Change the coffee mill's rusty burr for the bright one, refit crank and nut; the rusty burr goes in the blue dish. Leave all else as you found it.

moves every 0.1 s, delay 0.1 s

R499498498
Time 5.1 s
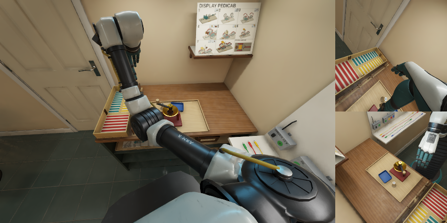C548 R456569379500600500459500591096t515488623i521606624m504606625r487607622l472604602e482579308

B503502500
B511505500
B518509500
B520509500
R496501503 B513506500
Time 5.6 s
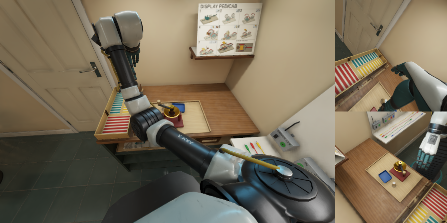C548 R455569379500600500459500591096t515488623i521606624m504606625r487607622l472604602e482579308

hold
hold
hold
hold
hold
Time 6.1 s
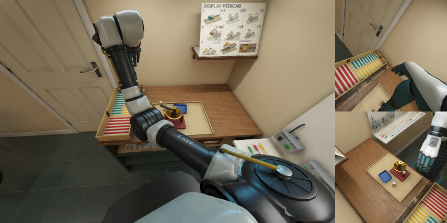C548 R456568378500600500459500591096t515488623i521606624m504606625r487607622l472604602e481579308

hold
hold
hold
hold
hold
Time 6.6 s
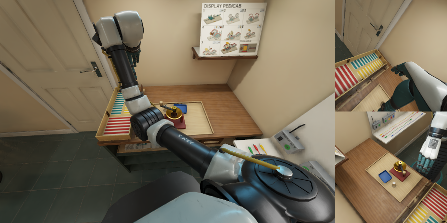C548 R456569379500600500459500591096t515488623i521606624m504606625r487607622l472604602e482579307

hold
R499495499e501496501
R499487499e501488500
R499479499e501480500
R500475498e501477499
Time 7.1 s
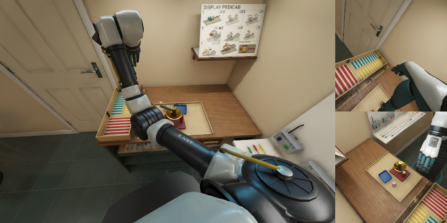C548 R456568379500600500459500591096t515488623i521606624m504606625r487607622l472604602e482580308

R500481498e501481499
R500489498
hold
hold
hold
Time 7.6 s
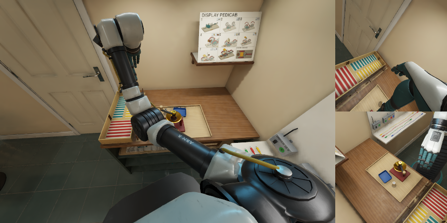C548 R456569380500600500459500591096t515488623i521606624m504606625r487607622l472604602e482579308

hold
R499497498
hold
Rr500497501
Ri501500500m501500500r500476499l501488505
Ri502500500m502500500r501442481l505457504
Ri502500500r502440455l507437480
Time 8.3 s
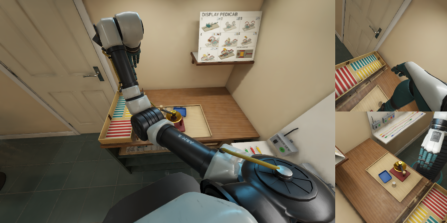C548 R456569379500600500459500591096t515488623i521606624m504606625r487599623l472602604e482579308

Rr502462451l505450456
Rl503478458
Rr501499488
hold
R502501499500501500500t500508501i501489501m500492500r501501495l500501496
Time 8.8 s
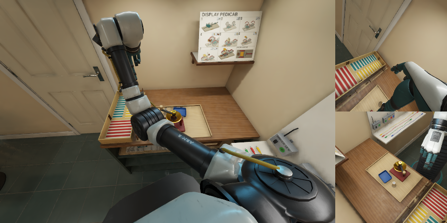C548 R456569379500600500459500591096t515488623i523606624m506606625r490539571l479538564e482579308

R508511501499504501500t500512501i500485501m500488500r500501496
R516522504499509501500t500513501i500487500m500488500
R525534506498512501500t500512500i500489500m500488500
R530539506498515501500t500513500i500488500m500488500
R534542504498516501500t500513500i500487500m500488500
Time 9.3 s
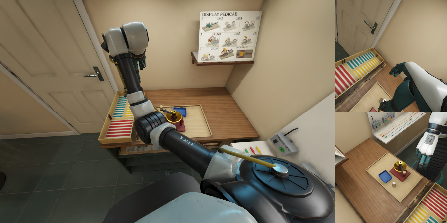C548 R462577381498600498468501595073t515502624i523589625m506592625r490540566l478539560e485585308

R535542502498516501500t500512500i500494500m500488500
R536540500499515500500t500504500i500495500m501495500
R537539498499515500500t500502500m501495500
R538538495500515499500t500499500i500499500m500499500
R539537493500515499500t501516498i500493499m500491498r500500498l500500498
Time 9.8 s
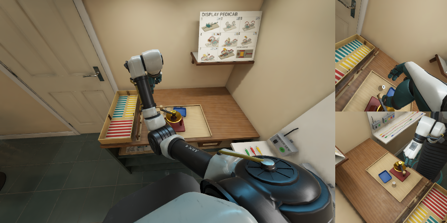C548 R479598383496600496494504600046t515516624i523576625m507578625r490540566l478539560e495602304

R539535491501515498500t500503500i500498500m500498500r500500499l500500499
R540534490501515498500i500501500r500499500
R541533488502515497500m500503501r500500501
R538529487502513497500i500502500
R531523488502510498500
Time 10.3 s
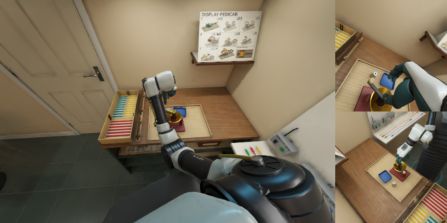C548 R499616379498600498520502598040t515520624i523575625m507575625r490540566l478539559e508616295

R521515491501507498500t500499500
R510506495
hold
hold
R499499499500500500500
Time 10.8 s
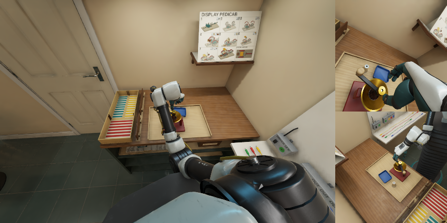C548 R509624376500600500530500595042t515518624i523575625m506575625r490540566l478539559e514622290

hold
R500499499500502500500t500502500m500499500
R499500499500506500500t501511498i500495499m500495498r500500499l501500499
R499503498500511500500t500504500i500499500m500498500r499500500l501500500
R499505498500515500500t500499500i500499500r500500501
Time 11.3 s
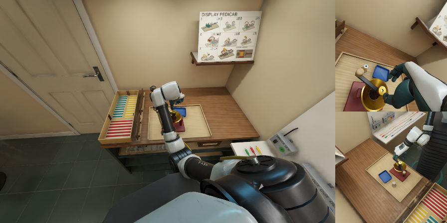C548 R509624376500600500535500594034t515524624i523573625m506572624r490540566l479539559e514622290

R499507498500518500500r500500501l500500501
R499507498500520500500
R499508498500520500500
R499508498500520500500
R500508498500520499500
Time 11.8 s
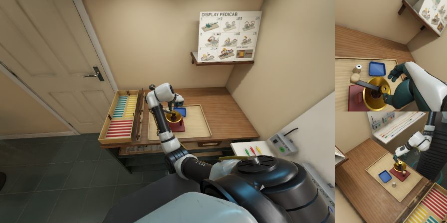C548 R509629376499600500563500578038t515520624i524573625m507573625r490540566l479539560e510621289

R500507498500520499500
R500507498500520500500
R499511498501520500500
R500513498500518500500
R499512499500515500500
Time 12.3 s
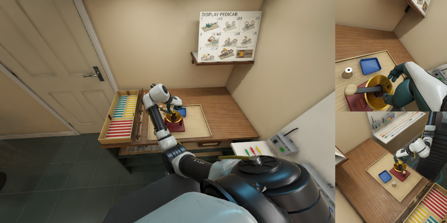C548 R509634375500600500585500552038t515520624i524573625m507573625r490540566l479539560e507618292

R500508499500511500500
R500504499
hold
hold
R499498498
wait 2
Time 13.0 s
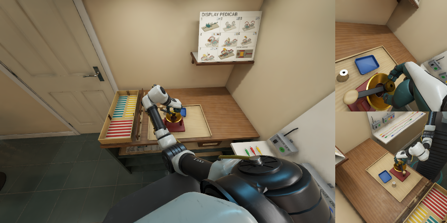C548 R509637375500600500591500541038t515520624i524573625m507573625r490540566l479539560e507617293

R498497498
hold
hold
R499498498
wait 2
R501499499t500511500i500490500m500489500
R503500500t500506499i500498500m500497499r500500499
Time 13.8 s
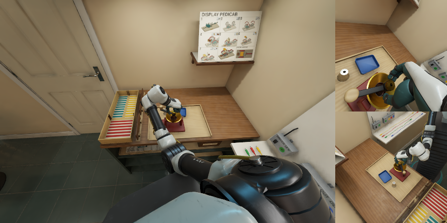C548 R508637375500600500591500541038t515520624i524573625m507573625r490540566l479539560e507617293

Rt502520495i499492498m499491497r500500497l500500498
Rt503531487i498487495m499486493l501500497
Rt504532487i498486496m499486494r500500497
Rt503530487m500486494r500500497l501501497
R501498500500495500500t504533485i499486496m500484493r500500497
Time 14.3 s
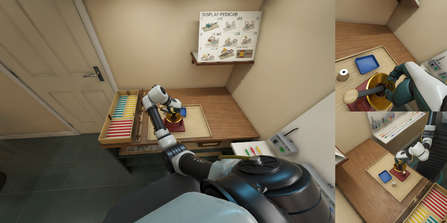C548 R509638375500600500591500541020t516531623i523566624m506567624r490540563l479539557e507618293

R501498500500487500500t504536481i498483494m500482492r500500497l500500498
R501498500500471500500r500500497l500500498
R501498500501458500500t504541478i497479492m499477490l500500498
R501498500501450500500i498478492r500501497l500501498
R501498499501448500500t500540479i498480493m499478491l500501498
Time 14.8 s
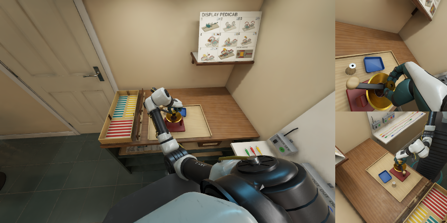C548 R509638376500600499573501569018t520532623i522564624m506565624r490540559l479540554e511622288

R499498499501448500500t495539480i499482494m499481492
R498498499501452500500t489534484i499484495m499485494r500501499l500501499
R501498498500467499500t485522490i500490497m500487495l500501499
Rt492507498i500496499m500489496r499501499
Rt491499502i500497500m501493498r499501499
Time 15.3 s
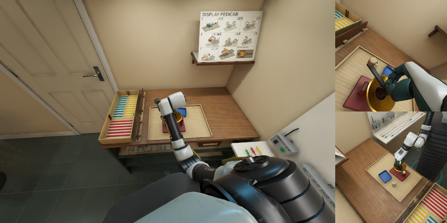C548 R509638376500600500502500600000t526550617i523557623m505560623r490541557l478542551e525627283

R504498495t490495503i500499500m500495499
Rt489491504i500499500m500496499r500501499
Rt491489504i499500500m500497499r500501500
Rt490483506i500504501m500502500r500499504l500500502
Rt489476506i500509501m500507500r500498509l501498504
Rt489474507i501509501m500509501r500499506l501498505
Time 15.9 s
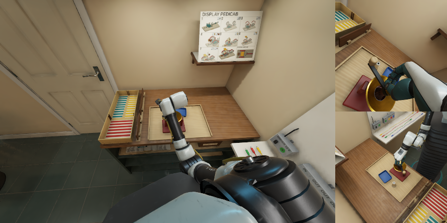C548 R509637376500600501499499600000t527549618i523562625m506562625r490542558l478542552e526628283

Rt486470507r500500503
Rt484467506r500500502
Rt481464505i500501500m500501500l500500502
R504502494499500499500t479462504r500500502
Rt477461503r500500502l500500502
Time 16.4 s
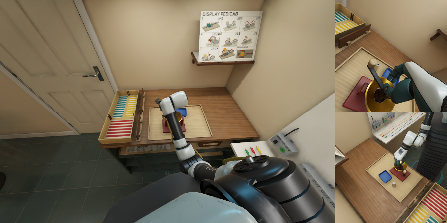C548 R509636376499600501500499600015t526540620i524569626m506570626r490541564l479540557e526627283

Rt475461501
R506506493498512499500t474464499l500500501
R507508493498532499500t473467498
R507509493498548499500t473470497
R506509493498555498500t475476496l501499501
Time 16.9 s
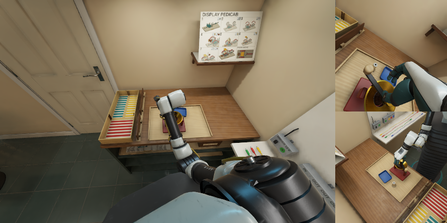C548 R509635377498600501518499598033t518522624i524570625m506570625r490541566l478540559e522626284

R503502497501556498500t486493497
R499498499501557499500t512517503
R497498500501546499500t519523503
R498498500500525499500t516520502
R499498499t508510500
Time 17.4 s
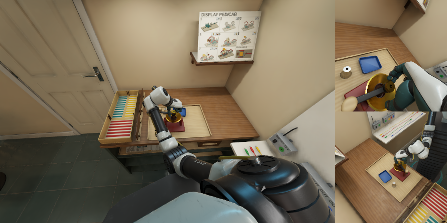C548 R509638376499600500588500547042t507513625i524570625m506570625r490541566l479539560e508619292

Rt503504500
hold
hold
hold
R500499499t500505500i500495500m500495500
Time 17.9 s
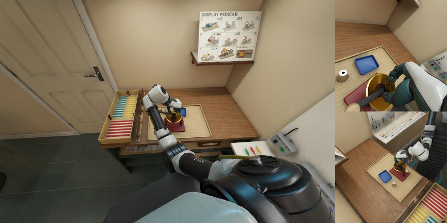C548 R509637376500600500591500541032t515523625i524570625m506570625r490541566l479539560e507618293

R501499499
Rt500505500i500495500m500495500
Rt500501500m500499500
R500499498t502518495i499492498m500492497r500500498l500500499
Rt504535485i498484494m499484492r500500497l500500497
R500499498500495500500t506546475i497478490m499478488l501500497
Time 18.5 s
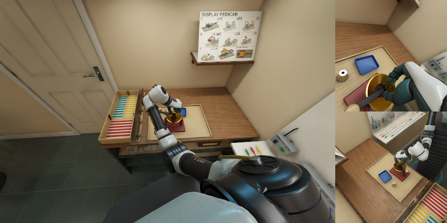C548 R510638376500600500591500541022t515527625i524563625m506566626r490541566l479539559e508618293

R500498499500487500500t505544476m499478489r500500497
R501498499500472500500t505544476m498477489r500500497l501501497
R501498499501458500500i495482493m497476489
R502498498501450500500t503540479i495484494m500478490r500500497l500500498
R504497497501448499500t501529487i497491496m506484493l500500499
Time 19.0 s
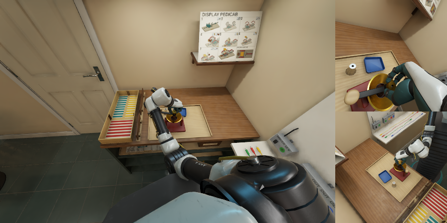C548 R509638376499600500572501569013t517532623i524557623m498564624r490541561l479540555e511622288

R504498498501448499500t497509497i500497498m503495498r500500501l500500501
R502498499501451500500t494497501i502499499m499501500
R502497498500467500500t492497501
R502497498
hold
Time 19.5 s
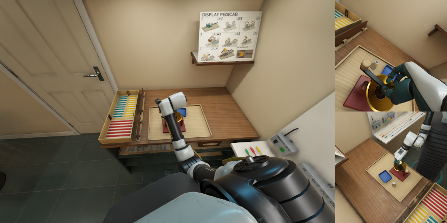C548 R509638375500600500501500600016t524530624i525560623m500564624r490540562l479540555e527628284

Rt492500500i498505502m506500501r500500504l500499504
Rt494508499i498501501m506500500
Rt498504499i499500500m501500500r500500501l500500501
Rt502501500i501497499m496499499r500500498l500501497
Rt502498499i501500499m495500499l500501497
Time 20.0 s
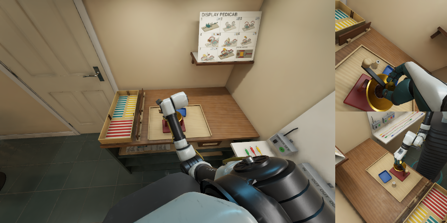C548 R509638375500600500500500600021t521528625i524563625m505566625r490540565l479539558e527628284

Rt501496499i502503499m497503499r500500498
Rt500497500m498502500
Ri501502500m499501500
R499498499501511500500t498498500i500502500m501500500
R499498499500531500500t496499500i499503501m503502501r500500502l500500502
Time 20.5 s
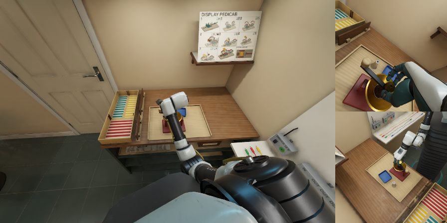C548 R510638375500600500500500600027t523524624i526565624m499567624r490540562l478540556e526628284

R498499499500548500500t494499500i498504501m505502501l501499502
R498498499500555499500m503502501r500500502l501499503
R499498499500557499500t497500500i499502501m503502500r500500502l500500502
R500498500500558499500t498500500m502501500
R500498499500546499500m502501500l500500501
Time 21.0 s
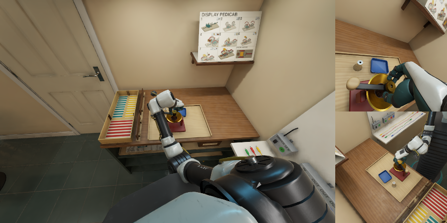C548 R510638376499600500567500574031t517523624i524569625m504569625r490540565l479539558e512623287

R500498499500525499500r500500501
hold
hold
hold
R500498498t500505500i500495500m500495500
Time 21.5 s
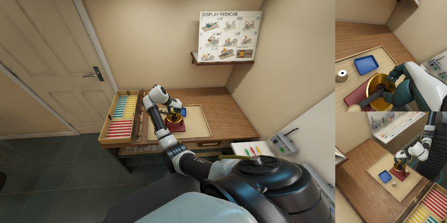C548 R510638375500600500591500541032t515523624i524570625m506570625r490540566l479539559e508618293

R501498499
Ri500494500m500495500
Ri500495500m501500500
Rt501517495i498492498m500493497r500500499l500500499
R499499498501499500500t503534486i497485494m499484493r500500497l501500497
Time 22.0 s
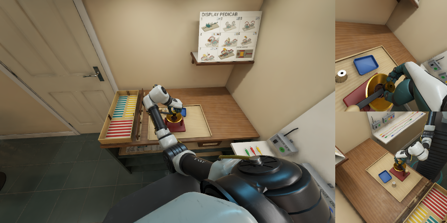C548 R510638375500600500591500541024t515526625i524564626m506566626r490540566l479539559e508618293

R499499498501494500500t504537484i497484493m499482492
R500498498500487500500t503532487i498486494m500485493r500500497l501501497
R500498499500472500500t503532487i498484494m500484493r500500497l501501497
R500498499500459500500
R500498498500451500500t501536484i497483494m499482493r500500497l500500498
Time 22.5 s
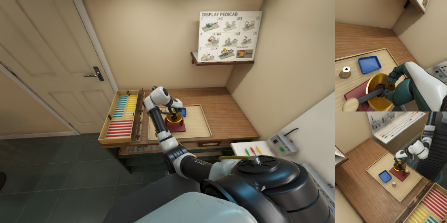C548 R510638375500600500582500557019t518530624i524562625m506565625r490540562l479540555e510620290

R501498499500449500500r500500497l500500498
R500498499501448500500t493529487i497486495m501486494l500500498
R499498499501450500500t487521491i499489496m501492496r499501497l500501498
R500498498500468500500t483511496i500495499m501495498
R502497498500486500500t490506498i500498499m501496498
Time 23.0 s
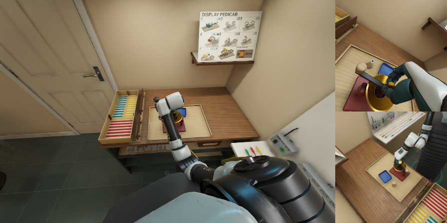C548 R510638376500600500512500599011t527535622i523560624m505563625r490540558l479540552e524627283

R504497498t491502500i500502501m501497499r500501499l500501499
Rt491499500i500503500m500498499r500502499
Rt491498501i500503501m500498500r500502500l500501500
Rt490497501m500499500r500501502l500500502
Rt490499500m500498499r500499503l500499503
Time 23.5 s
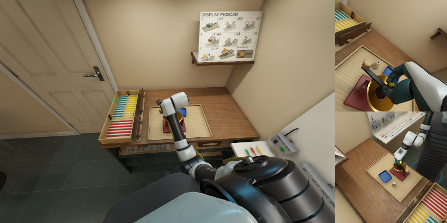C548 R510638375500600500499500600013t525535623i523560624m506564625r490542556l478542551e527628283

Rt492501499i500501500m500498499r500499502l501499502
Rt493499499i500504500m500501499r500500502l501499503
Rt493495500i500507500m500504500r500497504l500500503
Rt493495500i500507500m500505500r500498506l500500504
Rt495497501i500505501r500499505
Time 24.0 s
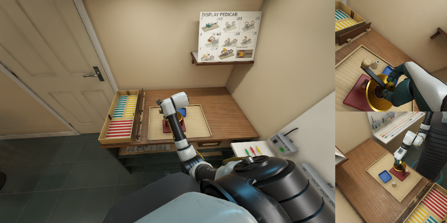C548 R510638375500600500499500600025t519526624i523565625m506567625r490541561l479540555e528628284

hold
R498498499500512500500t499499500l500499501
R498498499500532500500t501500500r500500501
R498498499500549500500
R499498499500556500500l501500501
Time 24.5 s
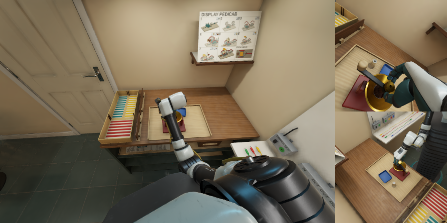C548 R510638375500600500517500599032t514523624i523570626m506570625r490540566l478540558e522627283

R499497499500557499500l501500501
R500497499500556499500
R500497499500545499500l500499501
R500497499500524499500
R500498499500508500500
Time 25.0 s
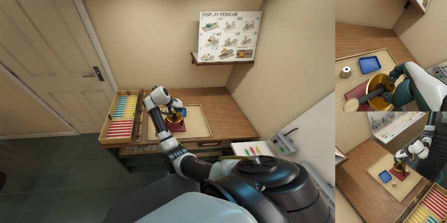C548 R510637375500600500588500547032t515523625i523570626m506570625r490540566l479539559e509619292

R500498498
hold
hold
hold
hold
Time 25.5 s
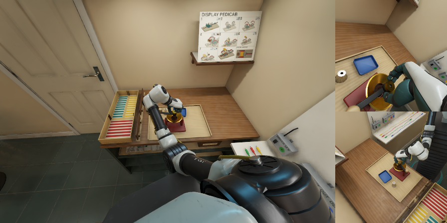C548 R510637375500600500591500541032t515523625i523570626m506570625r490540566l479539560e508618293

R500499500
hold
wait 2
R500497497t500506500i500494500m500495500
R501497496
Rt500506500i500493500m500495500
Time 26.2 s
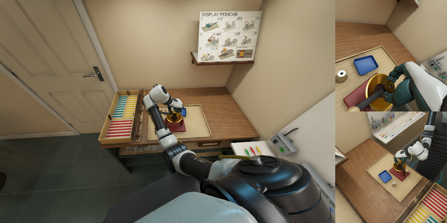C548 R511637375500600500591500541027t515526625i523567626m506568625r490540566l479539560e508618293

Rt500501499i500498499m500498500
Rt501519494i499491497m500493497r500500498l500500498
R500498499500499500500t503535485i498483493m499485493r500500497l501500497
R500498499501494500500t505545476i497477490m499479489
R501498499501486500500t505545476m499480490r500500497l501501497
R501497499500472500500i495477490r500500497
